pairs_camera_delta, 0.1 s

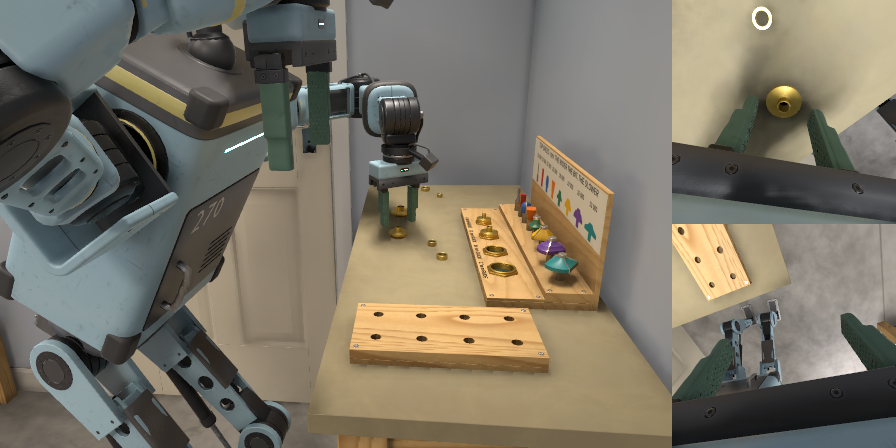R -32 -78 504, 4 94 33, -25 33 -91, 110. L 128 -13 1080, 3 94 34, -92 16 -35, 52. Base. Camera 396, -4 -94 -33

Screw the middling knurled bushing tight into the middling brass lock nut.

R: position x=+0 y=+0 z=+0 | L: position x=+1 y=+19 z=+7 rotation rx=-0.1 ry=+0.1 rz=-0.1 | base forward=+0 left=+0 turn_left=+0.0
